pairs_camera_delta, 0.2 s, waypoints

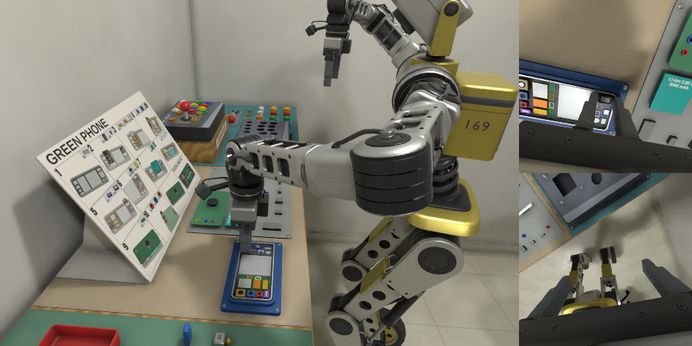R 223 -294 1035, -2 88 47, 37 -43 82, 110. L -29 146 714, -2 88 47, 8 -47 88, 25. Base. Camera 496, 2 -88 -47

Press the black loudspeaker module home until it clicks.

L: position x=+2 y=+0 z=-2 | base forward=+0 left=+0 turn_left=+0.0
